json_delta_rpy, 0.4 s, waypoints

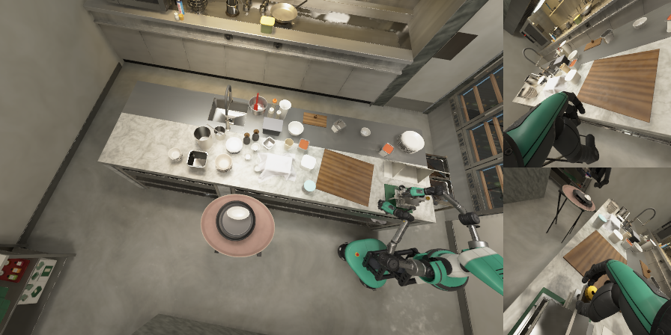R 544 29 235, 0 0 -100, 29 96 0, 35, tips 16 23 124, 24 72 125, 7 74 126, -10 40 66, -21 39 60. L 464 359 331, 0 1 -100, -92 -39 0, 26, tips 16 -18 106, 17 -76 107, 6 -43 74, -10 -40 66, -21 -39 59. Base. Camera 293 1489 1925, 36 -9 -93, -13 -99 5

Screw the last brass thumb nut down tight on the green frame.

{"right": {"position": {"x": 50.1, "y": -10.9, "z": -1.0}, "rotation": {"roll": -0.1, "pitch": 0.3, "yaw": -0.1}, "grip": 0.36, "thumb": {"thumb_x": -0.7, "thumb_y": -0.9, "thumb_z": 0.0}, "index": {"index_x": -0.3, "index_y": -0.8, "index_z": -0.5}, "middle": {"middle_x": -0.7, "middle_y": -4.0, "middle_z": -1.3}, "ring": {"ring_x": -0.1, "ring_y": 0.8, "ring_z": -0.8}, "little": {"little_x": 0.3, "little_y": 0.0, "little_z": 0.2}}, "left": {"position": {"x": 1.6, "y": -0.4, "z": -0.5}, "rotation": {"roll": 0.0, "pitch": 0.1, "yaw": 0.0}, "thumb": {"thumb_x": 0.0, "thumb_y": -0.1, "thumb_z": -0.1}, "index": {"index_x": -0.4, "index_y": -0.5, "index_z": 0.2}, "middle": {"middle_x": 0.0, "middle_y": 0.0, "middle_z": 0.1}, "ring": {"ring_x": 0.0, "ring_y": 0.1, "ring_z": -0.6}, "little": {"little_x": 0.6, "little_y": -0.2, "little_z": -0.7}}, "base": {"forward": 0.1, "left": 0.2, "turn_left": 0.0}}
